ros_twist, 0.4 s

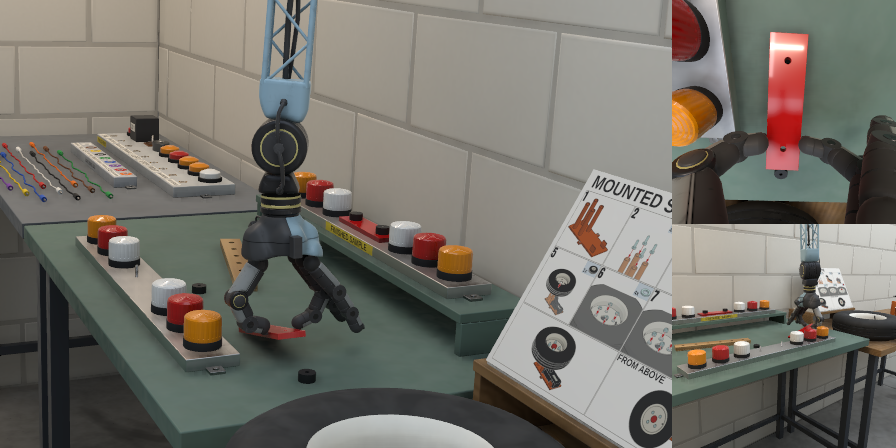R 501 -281 894, -1 -8 -100, 96 -26 1, 36, tips 0 -31 158, 30 115 165, 0 28 160, -30 111 167. Camera -478 -1518 1448, 64 73 -24, 76 -65 5

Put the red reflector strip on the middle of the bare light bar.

twist: {linear: {x: 0.002, y: 0.171, z: 0.103}, angular: {x: 0.13, y: -0.03, z: 0.00}}
gripper: {position: 0.021}
thumb: {thumb_x: 0.000, thumb_y: 0.006, thumb_z: -0.003}
index: {index_x: 0.000, index_y: -0.012, index_z: 0.008}
middle: {middle_x: 0.000, middle_y: -0.009, middle_z: -0.004}
ring: {ring_x: 0.000, ring_y: -0.016, ring_z: 0.008}
